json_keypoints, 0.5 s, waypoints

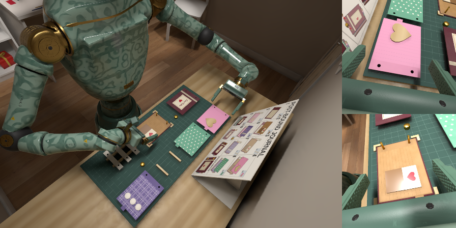R 362 -95 64, 1 83 -56, 100 -1 1, 110. L 541 262 67, 0 -83 -55, -100 0 0, 110. Base. Camera 693 -396 780, -34 49 -80, 74 66 9
{"right": {"points": [360.5, -195.3, 130.4, 297.0, -95.0, 63.1, 427.0, -96.0, 64.4]}, "left": {"points": [540.6, 362.2, 133.4, 475.8, 261.9, 67.2, 605.8, 262.1, 67.5]}, "base": [0.0, 0.0, 0.000]}

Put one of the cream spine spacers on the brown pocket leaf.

{"right": {"points": [362.7, -298.4, 135.4, 298.9, -201.3, 63.9, 428.9, -201.7, 65.5]}, "left": {"points": [540.8, 362.2, 133.3, 476.0, 262.0, 67.0, 606.0, 262.2, 67.3]}}
